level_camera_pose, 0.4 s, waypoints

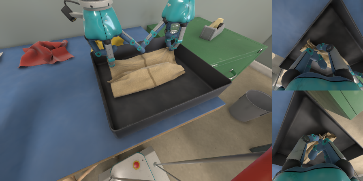R 115 180 337, 1 100 -1, 29 -1 -96, 0, tips 0 -3 121, -17 0 79, 0 10 124, -98 0 107. L -73 181 249, 1 100 -1, -36 1 93, 0, tips 0 5 122, -17 0 79, 0 -8 122, -98 0 106. Base. Head -26 52. Camera 253, 0 78 62, 100 0 0
R529545334501600499529499404000t500500500i500500500m500500500r500500500 L482545312501600499464501593000t500500500i500500500m500500500r500500500 B500500500 E500500

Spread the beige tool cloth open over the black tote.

R530543332501600499529498404000t500503498m500493497 L483544310501600499464501593000t500497499m500512493
